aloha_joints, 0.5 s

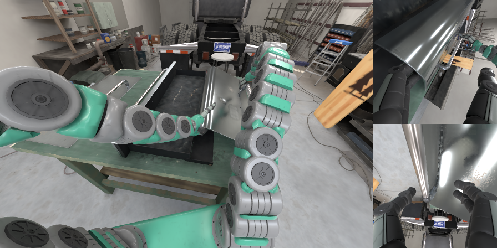R joints 12 16 10 8 -13 23 -103, 772 -600 1057, 40 -21 -89, 31 95 -8, 76, tips 0 -47 145, 12 46 147, -12 46 147. L joints -40 -2 13 37 15 -7 140, 441 -190 1076, 53 -67 -51, 32 -40 86, 99, tips 0 96 133, 12 -23 148, -12 -17 148. Camera 31 -15 1495, 70 -13 -70, -18 -98 0
[-0.694, -0.029, 0.220, 0.639, 0.258, -0.117, 2.443, 0.78, 0.000, 0.096, 0.133, 0.012, -0.023, 0.148, -0.012, -0.017, 0.148, 0.208, 0.286, 0.182, 0.137, -0.218, 0.410, -1.795, 0.60, 0.000, -0.047, 0.145, 0.012, 0.046, 0.147, -0.012, 0.046, 0.147]

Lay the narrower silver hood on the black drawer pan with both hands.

[-0.434, -0.013, 0.363, 0.627, 0.019, -0.061, 2.261, 0.64, 0.000, 0.096, 0.133, 0.012, -0.006, 0.143, -0.012, -0.006, 0.143, 0.208, 0.286, 0.182, 0.137, -0.219, 0.410, -1.795, 0.61, 0.000, -0.048, 0.145, 0.012, 0.046, 0.147, -0.012, 0.046, 0.147]
